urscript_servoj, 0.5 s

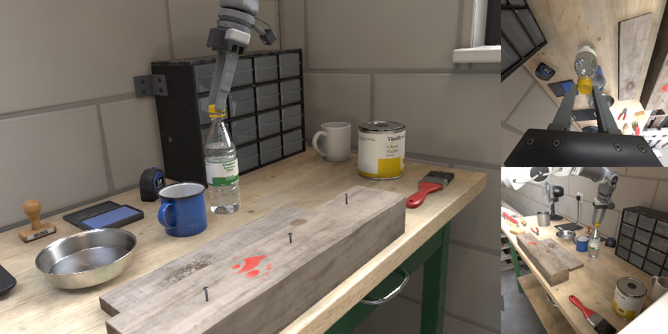R joints -27 62 36 45 -13 71 -68, 492 500 223, -14 31 -94, -91 -42 0, 31. Torso joints 421. Camera -346 443 341, 96 0 -29, -2 -100 -7
servoj([-0.4726, 1.0759, 0.6246, 0.7934, -0.2237, 1.2458, -1.1821])
rq_move(158)
set_torso([0.421])

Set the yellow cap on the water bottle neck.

servoj([-0.4667, 0.9897, 0.5563, 0.9706, -0.1951, 1.0617, -0.8957])
rq_move(255)
